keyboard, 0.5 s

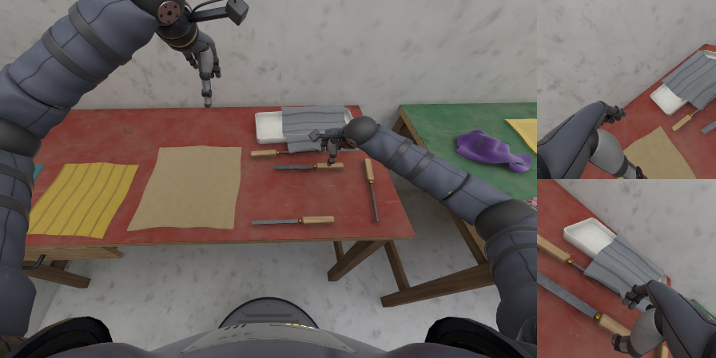R 197 540 485, 0 100 0, -3 0 100, 50, tips 15 15 124, 24 79 125, 6 79 125, -10 40 66, -22 39 60. L -130 279 461, 0 100 0, 0 0 -100, 96, tips 15 12 123, 21 -106 124, 4 -106 125, -13 -107 122, -28 -104 102. Base. Head 0 54. Camera 1406, 0 81 58, 100 0 0

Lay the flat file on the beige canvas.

R> a1 f8
